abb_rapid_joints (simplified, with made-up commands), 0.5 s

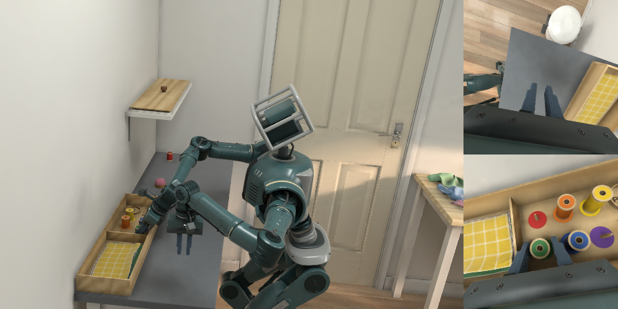R joints 99 -8 -110 72 -111 71 92, 557 101 812, 57 -5 -82, -8 -100 0, 42. L joints 103 78 -85 115 -80 105 -51, 369 366 914, 0 1 -100, 100 1 0, 17. Torso joints 246. Base. Camera 314 1636 1752, -5 -93 -36, -100 2 9
T_ROB_R: MoveAbsJ [99.3,-8.3,-109.8,72.0,-110.8,71.2,92.2], v10, fine, tool0;
T_ROB_R: g_MoveTo 41.9;
T_ROB_L: MoveAbsJ [102.8,78.4,-84.7,115.4,-80.3,104.9,-51.3], v10, fine, tool0;
T_ROB_L: g_MoveTo 16.9;
Set_torso [246.4];
Set_base [0.0,0.0,0.0];

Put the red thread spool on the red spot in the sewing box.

T_ROB_R: MoveAbsJ [101.6,-7.6,-107.8,72.6,-109.0,73.0,90.7], v60, fine, tool0;
